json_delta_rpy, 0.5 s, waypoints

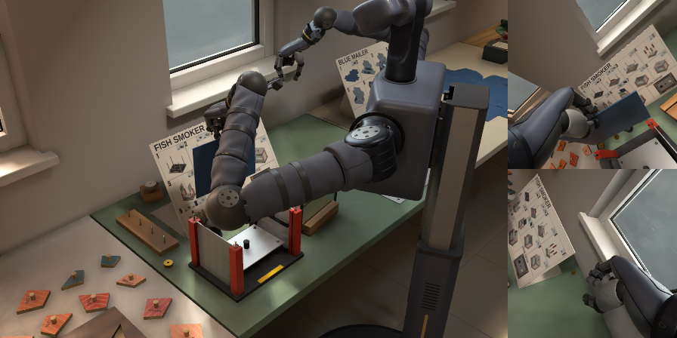R 439 -380 332, 1 0 -100, 98 17 0, 22, tips 15 28 125, 24 65 125, 6 66 126, -10 40 66, -22 39 60. L 461 115 348, 8 0 -100, -89 45 -7, 0, tips 15 -40 124, 24 -53 125, 6 -54 125, -10 -43 56, -22 -41 51. Base. Camera -74 1307 1062, 30 -79 -53, -94 -35 -1

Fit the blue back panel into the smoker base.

{"right": {"position": {"x": 0.0, "y": -0.3, "z": -0.2}, "rotation": {"roll": 0.0, "pitch": -0.1, "yaw": 0.0}, "thumb": {"thumb_x": 0.2, "thumb_y": 0.0, "thumb_z": 0.0}, "index": {"index_x": 0.0, "index_y": 0.8, "index_z": 0.2}, "middle": {"middle_x": 0.0, "middle_y": -0.2, "middle_z": -0.1}, "ring": {"ring_x": 0.0, "ring_y": 0.0, "ring_z": 0.1}, "little": {"little_x": 0.5, "little_y": 0.1, "little_z": -0.8}}, "left": {"position": {"x": -6.5, "y": 19.4, "z": -27.8}, "rotation": {"roll": 0.9, "pitch": 1.0, "yaw": 1.4}, "thumb": {"thumb_x": 2.3, "thumb_y": -13.7, "thumb_z": -5.1}, "index": {"index_x": -2.5, "index_y": 7.5, "index_z": -3.0}, "middle": {"middle_x": -0.3, "middle_y": 5.4, "middle_z": -2.7}, "ring": {"ring_x": -0.3, "ring_y": 0.6, "ring_z": 0.3}, "little": {"little_x": 0.4, "little_y": 0.0, "little_z": 0.0}}, "base": {"forward": 0.1, "left": 0.0, "turn_left": 0.0}}
